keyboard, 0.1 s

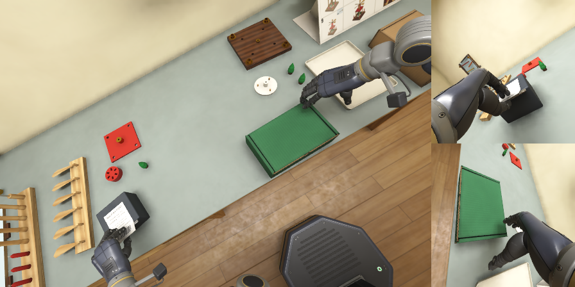R 239 558 324, 11 99 7, -99 10 10, 96, tips 15 -12 123, 21 104 125, 4 106 125, -13 107 122, -28 104 102. L -401 592 -46, -39 80 46, 51 60 -61, 8, tips 15 -27 124, 23 -50 125, 6 -51 125, -10 -40 66, -21 -39 60. Base. Camera 1484, -17 92 35, 98 18 0

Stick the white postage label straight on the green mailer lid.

L> r1 s1 x5 thumb 0 -2 0
